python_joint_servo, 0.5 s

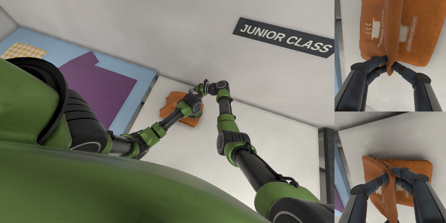R joints -13 28 50 63 -71 81, 622 44 125, 9 35 -93, 4 -94 -35, 2, tips 0 -9 142, 12 9 144, -12 10 144. L joints -28 3 94 14 -80 117, 466 42 125, 12 34 -93, 5 -94 -34, 3, tips 0 9 142, 12 -11 145, -12 -10 145. Torso joints 788. Base. Camera 90 23 971, 38 15 -91, 38 -93 0
right.servo_j([-0.228, 0.487, 0.880, 1.091, -1.231, 1.414])
right.gripper.move(0.002)
right.move_thumb(0.000, -0.009, 0.142)
right.move_index(0.012, 0.009, 0.144)
right.move_middle(-0.012, 0.010, 0.144)
left.servo_j([-0.491, 0.050, 1.633, 0.247, -1.405, 2.038])
left.gripper.move(0.003)
left.move_thumb(0.000, 0.009, 0.142)
left.move_index(0.012, -0.011, 0.145)
left.move_middle(-0.012, -0.010, 0.145)
torso.move(0.788)
base.move(0.000, 0.000, 0.000)

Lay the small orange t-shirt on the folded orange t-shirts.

right.servo_j([-0.177, 0.509, 0.755, 1.106, -1.225, 1.292])
right.gripper.move(0.000)
right.move_thumb(0.000, 0.014, 0.129)
right.move_index(0.012, -0.009, 0.136)
right.move_middle(-0.012, -0.007, 0.135)
left.servo_j([-0.545, 0.098, 1.489, 0.256, -1.304, 2.062])
left.gripper.move(0.000)
left.move_thumb(0.000, -0.013, 0.130)
left.move_index(0.012, 0.009, 0.135)
left.move_middle(-0.012, 0.008, 0.135)
